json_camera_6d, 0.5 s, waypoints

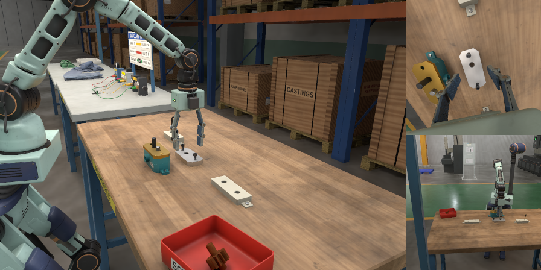R -50 26 1094, 0 95 31, 89 -14 44, 78. Base. Camera 431, 0 -95 -31
{"arm": {"position": [-0.050, 0.026, 1.094], "rotation": [-0.462, -0.277, 0.843, 0.887, -0.141, 0.440], "gripper": 0.078}, "base": [0.000, 0.000, 0.000]}

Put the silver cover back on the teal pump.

{"arm": {"position": [-0.048, 0.063, 1.105], "rotation": [-0.462, -0.273, 0.844, 0.887, -0.142, 0.439], "gripper": 0.072}, "base": [0.000, 0.000, 0.000]}
